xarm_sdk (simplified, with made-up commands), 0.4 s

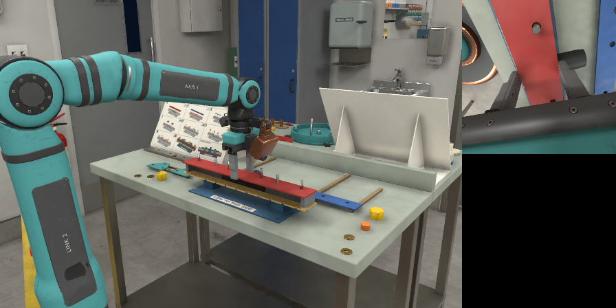R 515 -156 86, 0 0 -100, 97 -26 0, 57. Base. Camera -461 -635 477, 85 44 -30, 46 -89 -3
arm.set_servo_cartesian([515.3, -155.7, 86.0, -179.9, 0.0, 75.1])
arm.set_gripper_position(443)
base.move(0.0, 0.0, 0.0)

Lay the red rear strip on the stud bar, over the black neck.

arm.set_servo_cartesian([515.2, -155.7, 84.9, -179.7, 0.0, 75.1])
arm.set_gripper_position(520)
base.move(-0.1, -0.1, 0.0)
